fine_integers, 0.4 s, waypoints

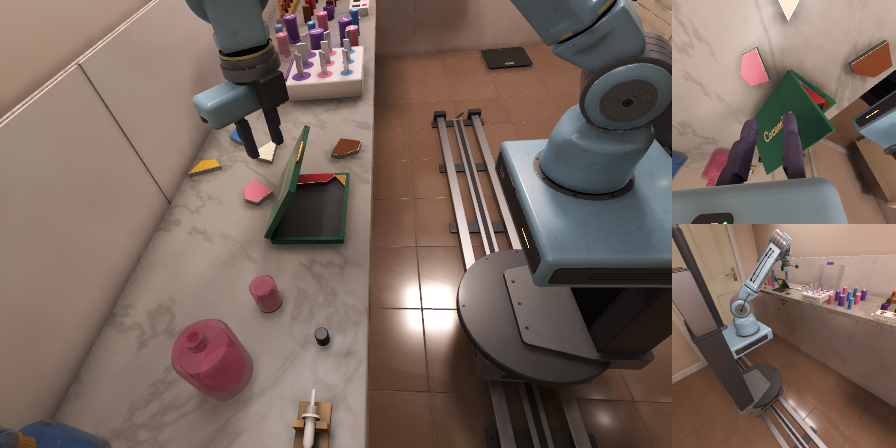R 584 155 991, -2 3 -100, -68 -73 -1, 29. Base. Camera 431 563 1261, 14 -66 -74, -99 -8 -12
58359,15533,99113,-28989,11479,449,2945,0,0,0

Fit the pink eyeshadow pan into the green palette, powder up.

61813,14245,94205,-29073,10380,1735,4938,-4,8,0
